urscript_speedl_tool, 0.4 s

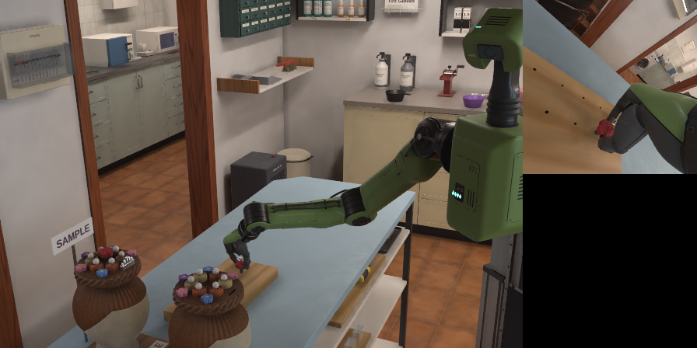R -85 867 1670, 16 96 21, -72 -3 69, 18, tips 15 22 125, 15 67 126, 7 43 74, -10 40 66. Base. Camera 1734, -1 33 94, 100 3 0

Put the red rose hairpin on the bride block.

speedl(in_tool([-0.009, 0.001, -0.033, 0.03, 0.00, 0.09]), a=5)
rq_move(254)
set_thumb([0.006, 0.066, -0.024])
set_index([0.010, -0.060, -0.027])
set_middle([0.000, 0.000, -0.010])
set_ring([0.000, 0.000, -0.010])
set_base([0.000, 0.000, 0.000])
